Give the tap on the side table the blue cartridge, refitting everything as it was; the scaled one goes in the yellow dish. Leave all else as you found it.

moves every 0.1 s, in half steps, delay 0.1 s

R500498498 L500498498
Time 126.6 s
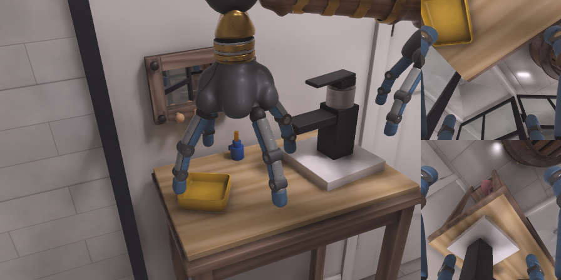C528 R604579416500600500412500452195t500390679i609500679m500609679r391500679e708515426 L506579379500600500588500548195t500610679i610500679m500390679r390500679e609515368

B500496500
B500485500
B500470500
B500458500
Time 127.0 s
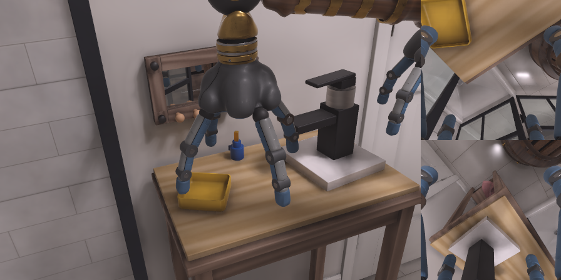C528 R608579418501600500412501452195t500390679i609500679m500609679r391500679e713515429 L510580381501600500588499548195t500610679i610500679m500390679r390500679e615515371

B500451500
B500448500
B500450500
B500458500
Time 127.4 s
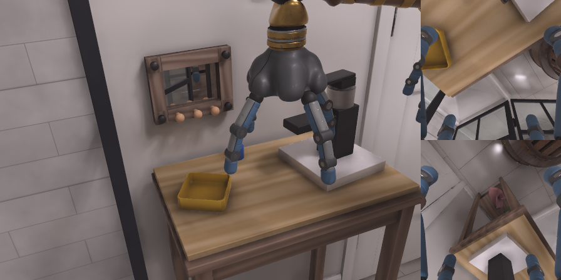C528 R630579430500600500412500452195t500390679i609500679m500609679r391500679e733515440 L532579393500600500588500548195t500610679i610500679m500390679r390500679e634515382

B500470500
B500485500
hold
hold
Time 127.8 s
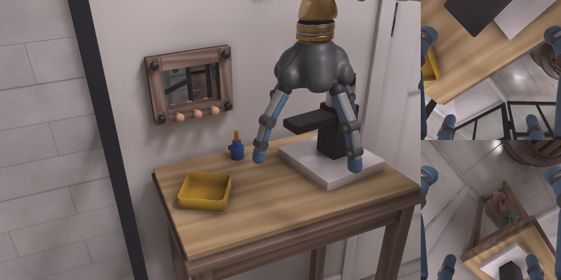C528 R637579434500600500412499452195t500390679i609500679m500609679r391500679e740515444 L539579397500600499588500548195t500610679i610500679m500390679r390500679e641515386

hold
hold
hold
hold
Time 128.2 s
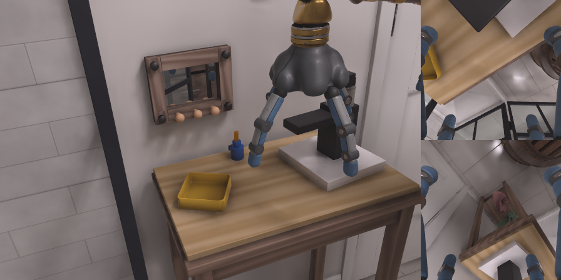C528 R636579434500600500412500452195t500390679i609500679m500609679r391500679e740515444 L538579396500600500588500548195t500610679i610500679m500390679r390500679e641515385

hold
hold
hold
R517498507 L502474500t500497500i497500500m500503500r503500500
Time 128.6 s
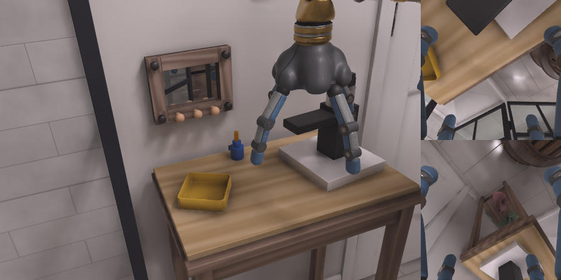C528 R636579434500600500412500452195t500390679i609500679m500609679r391500679e740515444 L538579396500600500588500548195t500610679i610500679m500390679r390500679e642515385

R540498520 L505446505t500492500i491500500m500509500r509500500
R558498531 L515422520t500488500i488500500m500512500r512500500
R564500531 L525410536500502500500t500490500i489500500m500511500r511500500e511464536
R551500526 L535414552500514500500t500493500i489500500m500511500r511500500e524436556
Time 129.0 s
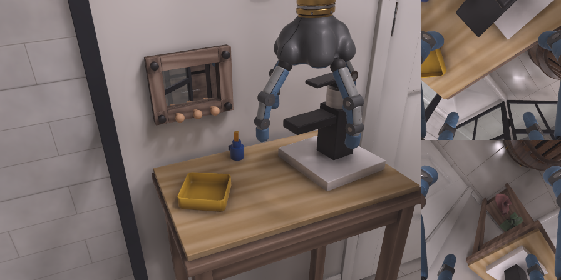C528 R647579440500600500412500452195t500390679i609500679m500609679r391500679e752514444 L541564401500600500588500548175t500597679i597500679m500403679r403500679e644510390

R534498517 L540426562500530500500t500495500i489500500m500511500r511500500e536412570
R515498506 L544438573498548500500t500495500i489500500m500511500r511500500e544412561
R504500501 L547448578498564500500t500494500i489500500m500511500r511500500e542426542
L551460582500570500500t500492500i489500500m500511500r511500500e541448524
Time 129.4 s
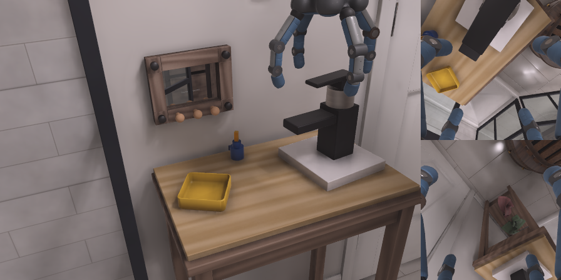C528 R652579442500600500412500452195t500390679i609500679m500609679r391500679e756513444 L551550417500600500599500514154t500590679i584500679m500416679r416500679e653492402

L551470582500568500500t500491500i489500500m500511500r511500500e533476507
L546484571500558500500t500491500i488500500m500512500r512500500e521496497
L537496554500544498500t500491500i488500500m500512500r512500500
L520510529500526498500t500491500i488500500m500512500r512500500
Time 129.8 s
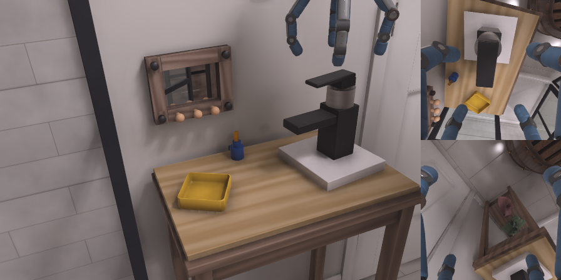C528 R652579442500600500412500452195t500390679i609500679m500609679r391500679e756513444 L561546433500600499595500470129t500579679i569500679m500431679r431500679e660490402

L507520509500510500500t500491500i488500500m500512500r512500500
L500514500502502500500t500491500i495500500m500505500r505500500
L498504498t500489500i495500500m500505500r505500500
Lt500488500
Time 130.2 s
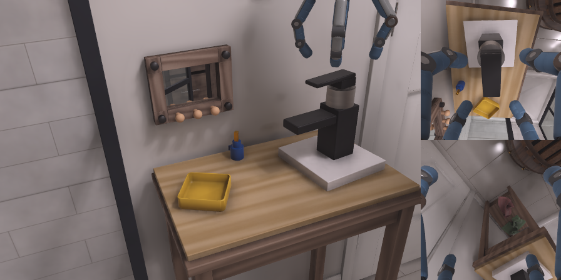C528 R652579442500600500412500452195t500390679i609500679m500609679r391500679e756513444 L562549435500600500594500465107t500566679i560500679m500440679r440500679e660491401

Lt500496499i491500498m500509498r509500498
Lt500487497i478500494m500522494r522500494
Lt500496499i497500499m500503499r503500499
R499498496 Lt500500501i508500502m500492502r492500502
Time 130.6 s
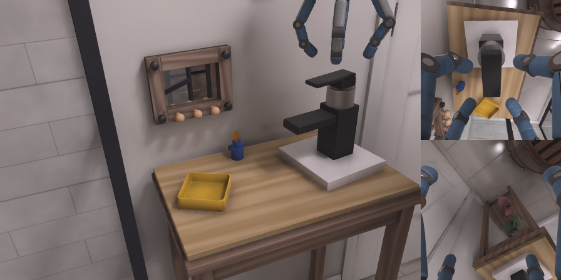C528 R652579442500600500412500452195t500390679i609500679m500609679r391500679e756513444 L562549435500600500594500466079t500554677i545500676m500455676r455500676e660491401

L499498494
Lt500502501
R501498496
hold
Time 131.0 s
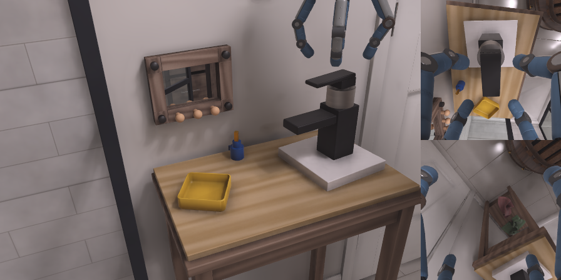C528 R652579442500600500412500452195t500390679i609500679m500609679r391500679e756513444 L562549434500600500594500466095t500558679i557500679m500443679r443500679e660491401

hold
L500506498t500495500i495500500m500505500r505500500
R498498498 L500514498
L500520498t500495500i495500500m500505500r505500500
L500524498t500495500i495500500m500505500r505500500
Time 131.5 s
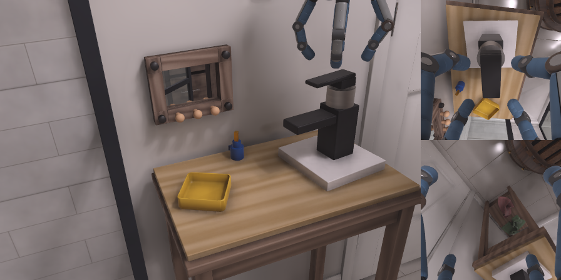C528 R652579442500600500412500452195t500390679i609500679m500609679r391500679e756513444 L562551434500600500594500466087t500553679i553500679m500447679r447500679e660493400

L501526496500498500500t500495500i495500500m500505500r505500500
L499526496t500495500i495500500m500505500r505500500
L498526498t500495500i495500500m500505500r505500500
L500526498t500495500i495500500m500505500r505500500
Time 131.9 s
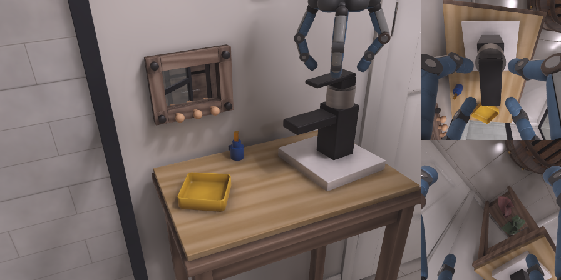C528 R652579442500600500412500452195t500390679i609500679m500609679r391500679e756513444 L562557434500600499594500467075t500547679i548500679m500452679r452500679e660495399

L501520496t500495500i495500500m500505500r505500500
L499514496t500495500i495500500m500505500r505500500e495498503
L498508498t500495500i495500500m500505500r505500500e495496505
Lt500495500i495500500m500505500r505500500
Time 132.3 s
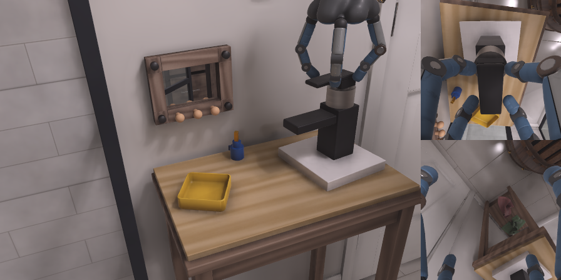C528 R652579442500600500412500452195t500390679i609500679m500609679r391500679e756513444 L562561434500600500594500467063t500541679i542500679m500458679r458500679e660496398

Lt500500499i499500500m500505500r501500500
Lt500496498i494500498m500506498r506500498
Lt500491496i487501495m500512495r513499495
Lt500486495i482501492m499517492r518499492
Lr516499493
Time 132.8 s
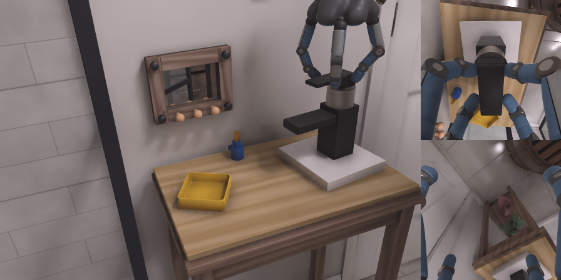C528 R652579442500600500412500452195t500390679i609500679m500609679r391500679e756513444 L562561434500600500594500467056t500538678i538499678m502463678r462501678e660496398

Li485503494m497514494r514498494
Li486505495m496513495r513496495
hold
L498494498
L499470496i486506494r513495495
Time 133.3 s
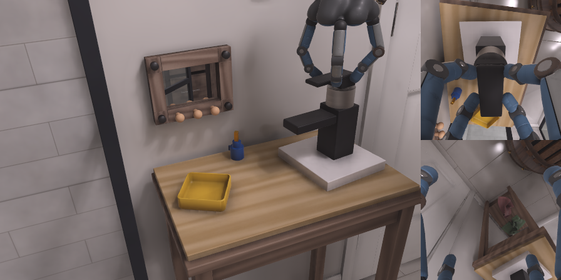C528 R652579442500600500412500452195t500390679i609500679m500609679r391500679e756513444 L562561434500600499594500466054t500537678i537498678m502464677r464502677e660496398

L499442494502496498500
L501412482505486497500i486507494m495513495r513494495
L501394464507478495500e499450532
L501398436509474493500i486508494e500452530
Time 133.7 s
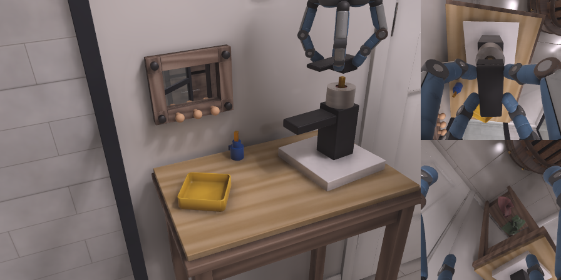C528 R652579442500600500412500452195t500390679i609500679m500609679r391500679e756513444 L562547432501600502596499473054t500537678i537498678m502463677r464502677e661489403

L499418407509472491500e496458526
L496450386507470491500e493432537
L492482374507470491500i486509494m494514494r513494495e483410548
L481518376506472489500e454402556
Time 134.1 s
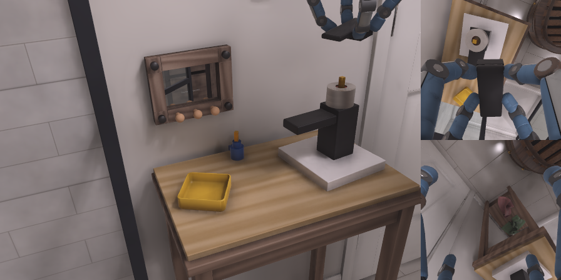C528 R652579442500600500412500452195t500390679i609500679m500609679r391500679e756513444 L562532412506599511600495494054t500537678i537498678m502463677r464502677e660474410

L470548389506472489500i486510494m493513495r513493495e420424549
L457578423506472489500e405478527
L445600458503472490500e406520507
L441608489503476492500i486511494
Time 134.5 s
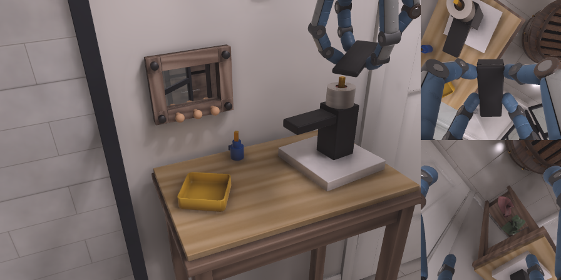C528 R652579442500600500412500452195t500390679i609500679m500609679r391500679e756513444 L555545393511598519598486515054t500537678i537498678m502463677r464502677e641467417

L444608512503482494500
L448610525
L453610532m492513495r513492495e454546481
L459612532e459546478
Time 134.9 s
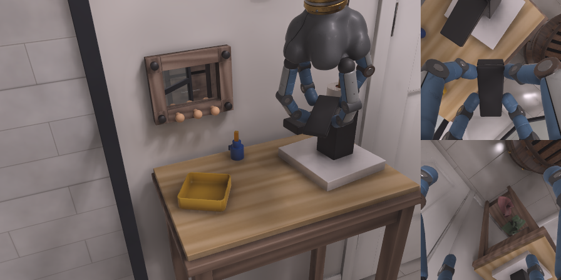C528 R652579442500600500412500452195t500390679i609500679m500609679r391500679e756513444 L543569396513597521595482525054t500537678i537498678m502463677r464502677e627477414

L465616531e461548474
L472616524502500502500
L482612516
L491594509m491514494r513491495e485558463
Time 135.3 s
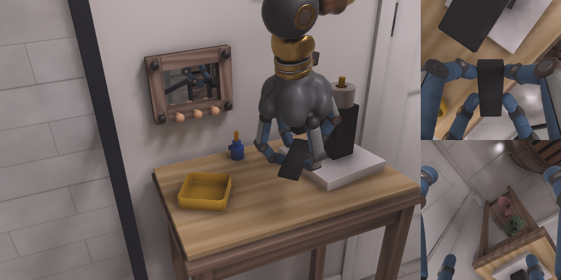C528 R652579442500600500412500452195t500390679i609500679m500609679r391500679e756513444 L535595402514597521595481525054t500537678i537498678m502463678r463501677e619488408

L497572504e494548469
L502548498
L502526498
L502510498
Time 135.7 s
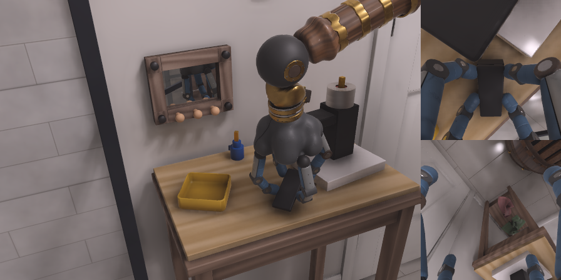C528 R652579442500600500412500452195t500390679i609500679m500609679r391500679e756513444 L535609403513597521595482525054t500537678i537498678m502463678r463501678e618495403

L500502498m490514494
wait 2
Lt500494498i493504498m496507498r507496498
L500502498t500499500i499500500m500501500r501500500
Lt500501500i501500500m500499500r499500500
Lt500502500i502501500m499498500r498499500
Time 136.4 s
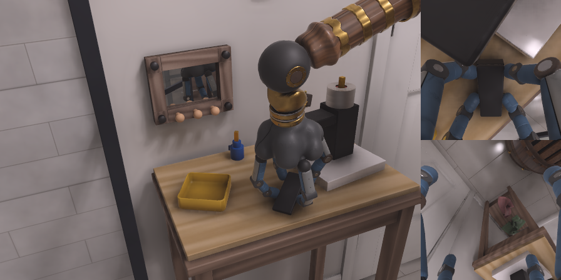C528 R652579442500600500412500452195t500390679i609500679m500609679r391500679e756513444 L535610403512597521595482525056t500538679i538497678m503463678r463502678e618495403

Lt500502500i502501500m499498500r498499500
Lt500502500i502501500m499497500r497499500
Lt500509500i509502500m498491500r490498500
Lm498491501
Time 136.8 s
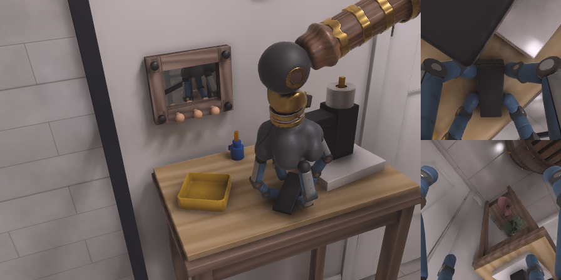C528 R652579442500600500412500452195t500390679i609500679m500609679r391500679e756513444 L534611403512597521595482525062t500541679i541498678m502460678r460502678e618496403

Lr493499501
hold
hold
hold
L499482496
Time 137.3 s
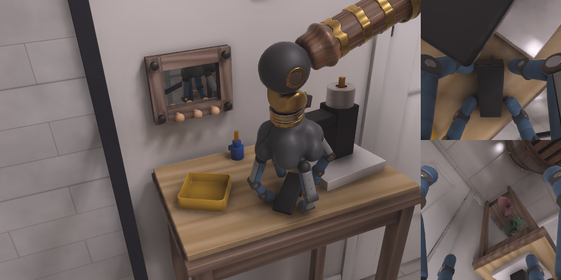C528 R652579442500600500412500452195t500390679i609500679m500609679r391500679e756513444 L535610403512597521595482525078t500549679i548500678m500452679r451500679e618496403

L495458491
L496428487i500500501
L498400488e508456529
L507382497e515444537
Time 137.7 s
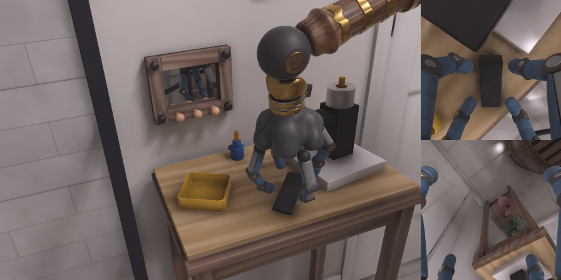C528 R652579442500600500412500452195t500390679i609500679m500609679r391500679e756513444 L534599401512597522595483525078t500549679i549500679m500452679r451500679e620490407

L519378509e527442534
L532384527497512504500e553450528
L548396547493532509500e582464518
L563414566490548515500e604480505
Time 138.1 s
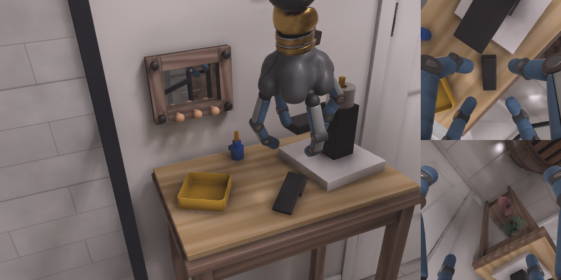C528 R652579442500600500412500452195t500390679i609500679m500609679r391500679e756513444 L538573405511597520597486518078t500549679i549500679m500452679r451500679e633479413

L573430579490554517500e612490494
L580450586488556514500e608500483
L582470591486556512500e594506477
L575488584486552510500e574508476
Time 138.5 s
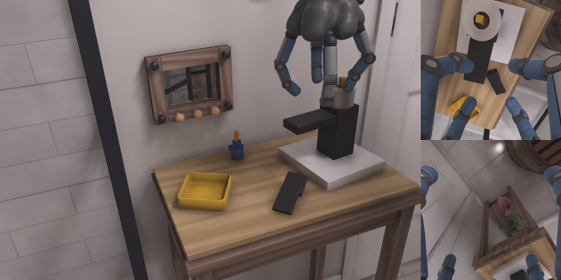C528 R652579442500600500412500452195t500390679i609500679m500609679r391500679e756513444 L555560423504600508598497479078t500549679i549500679m500452679r451500679e657478410

L561500567491542507500
L540516544493528505500
L519538521498514502500
L505546505500506500500
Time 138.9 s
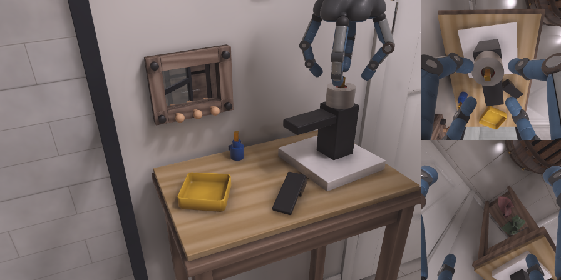C528 R652579442500600500412500452195t500390679i609500679m500609679r391500679e756513444 L566562436500600500588500453078t500549679i549500679m500452679r451500679e665482405

L500544500
L498530498
L501512496
hold
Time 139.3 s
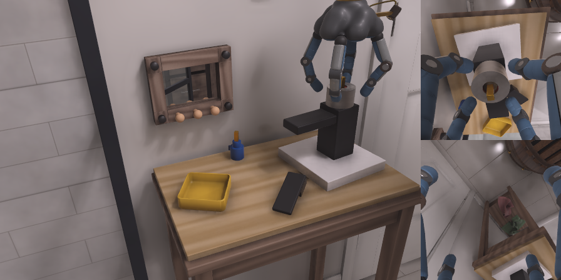C528 R652579442500600500412500452195t500390679i609500679m500609679r391500679e756513444 L566570436500600499588500452078t500549679i549500679m500452679r451500679e664485403

hold
hold
Lt500495500i494500500m500505500r505500500
hold
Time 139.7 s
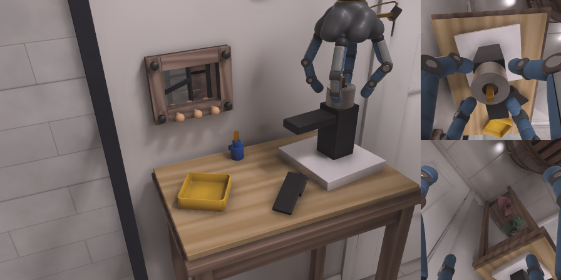C528 R652579442500600500412500452195t500390679i609500679m500609679r391500679e756513444 L567570436500600500588500452076t500548679i547500679m500452679r452500679e665485403

Lt500495500i494500500m500505500r505500500
Lt500495500i494500500m500505500r505500500
Lt500495500i494500500m500505500r505500500
Lt500495500i494500500m500505500r505500500
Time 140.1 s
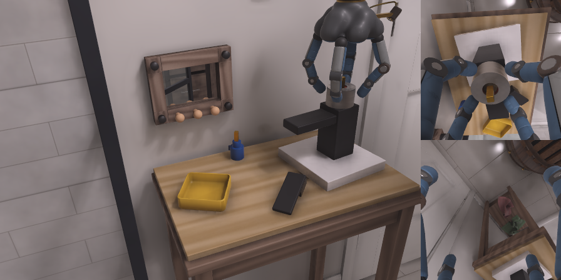C528 R652579442500600500412500452195t500390679i609500679m500609679r391500679e756513444 L567570436500600500588500452062t500541679i540500679m500459679r459500679e665485403

Lt500495500i494500499m500505500r505500500
Lt500495500i499500499m500505500r505500500
Lt500500501m500500499r505500500
Lt500492496i485500494m500513494r512500495
Lt500483492i472500487m500526488r524500488
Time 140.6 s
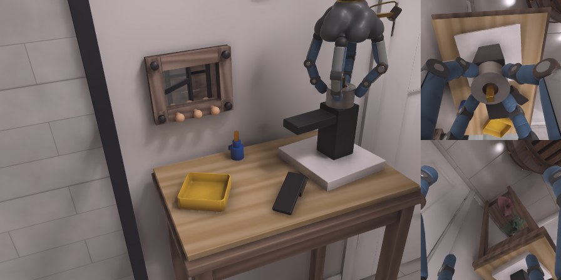C528 R652579442500600500412500452195t500390679i609500679m500609679r391500679e756513444 L567570436500600500588500452055t500537679i538500679m500462679r463500679e665485403

Lt500476487i463500480m500535481r533500481
L498492498t500477488i464500481m500534482
L498480498
L498456498e500476512
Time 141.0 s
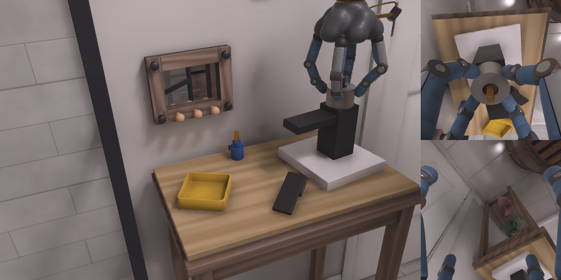C528 R652579442500600500412500452195t500390679i609500679m500609679r391500679e756513444 L566569436500600500588500452052t500535678i536499678m500463678r464500678e665485404

L501436496t500478489e502466516
L499426496e502468516
L499426496500502500500e500470516
L486444486500506500500
